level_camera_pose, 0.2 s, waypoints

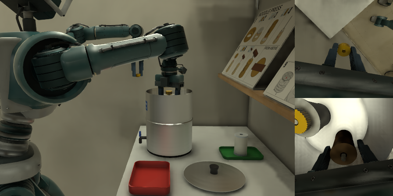R 85 231 1003, -1 100 0, 82 1 -58, 63. L -52 132 1249, 0 100 0, -85 0 -53, 29. Base. Camera 448, 0 20 98, 100 2 0
R521558501499600500582501442063 L487533562500600500415500447029 B500500500

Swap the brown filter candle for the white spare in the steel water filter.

R521558501499600500582501443039 L487533562500600500415500447017
